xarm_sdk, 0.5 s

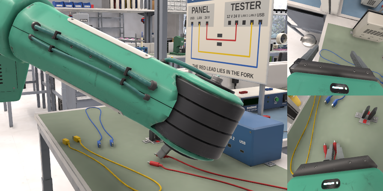R 481 -112 27, -37 50 -79, 81 58 -1, 11. L 444 480 204, 60 8 -79, 12 -99 -1, 110. Base. Camera 107 -863 368, 38 90 -21, 92 -39 0
right.set_servo_cartesian([481.5, -111.7, 26.6, -179.4, -38.0, 125.4])
right.set_gripper_position(81)
left.set_servo_cartesian([444.2, 480.1, 204.1, -179.6, -37.5, 6.6])
left.set_gripper_position(850)
base.move(0.0, 0.0, 0.0)

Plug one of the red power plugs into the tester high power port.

right.set_servo_cartesian([497.2, -102.0, 63.8, -179.6, -38.0, 107.1])
right.set_gripper_position(0)
left.set_servo_cartesian([443.5, 480.1, 204.6, -179.6, -37.5, 6.6])
